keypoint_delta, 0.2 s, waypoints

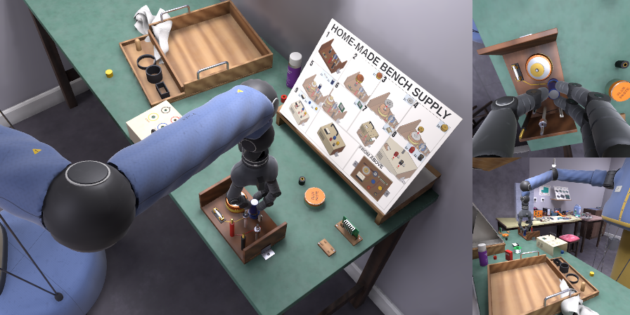R 40 1082 661, 0 100 -2, 95 1 31, 9, tips 0 -15 176, 15 17 178, -15 16 178. Base. Camera 1159, 0 80 59, 100 0 0

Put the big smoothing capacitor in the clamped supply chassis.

R497502498517501507499499501t500509496i500491497m500493498 B500500500
